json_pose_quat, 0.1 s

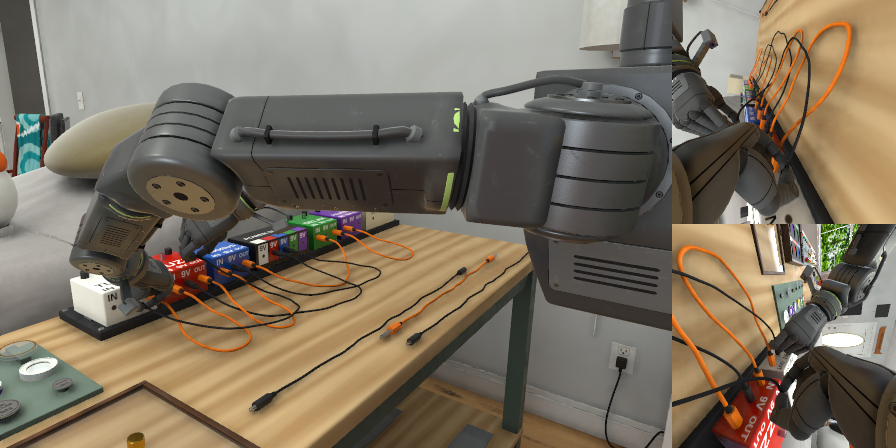R 706 98 859, 64 0 -77, 0 100 0, 0, tips 14 30 90, 16 46 92, 5 37 57, -8 35 50, -18 34 45. L 701 206 803, 59 -1 -81, 2 100 0, 0, tips 16 -30 91, 16 -45 92, 5 -37 56, -9 -35 49, -18 -35 45. Base. Camera -11 616 1135, 59 -77 -25, -79 -61 -1
{"right": {"position": [0.706, 0.098, 0.859], "rotation": [0.342, 0.000, 0.940, -0.002], "gripper": 0.000, "thumb": [0.014, 0.030, 0.090], "index": [0.016, 0.046, 0.092], "middle": [0.005, 0.037, 0.057], "ring": [-0.008, 0.035, 0.050], "little": [-0.018, 0.034, 0.045]}, "left": {"position": [0.701, 0.206, 0.803], "rotation": [0.312, 0.010, 0.950, -0.005], "gripper": 0.000, "thumb": [0.016, -0.030, 0.091], "index": [0.016, -0.045, 0.092], "middle": [0.005, -0.037, 0.056], "ring": [-0.009, -0.035, 0.049], "little": [-0.018, -0.035, 0.045]}, "base": [0.000, 0.000, 0.000]}

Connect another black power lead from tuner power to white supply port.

{"right": {"position": [0.706, 0.098, 0.858], "thumb": [0.015, 0.033, 0.089], "index": [0.017, 0.043, 0.090], "middle": [0.005, 0.037, 0.056], "ring": [-0.009, 0.035, 0.050]}, "left": {"position": [0.704, 0.207, 0.802], "rotation": [0.312, 0.009, 0.950, -0.004], "thumb": [0.015, -0.036, 0.088], "index": [0.016, -0.041, 0.090], "middle": [0.005, -0.038, 0.054]}}
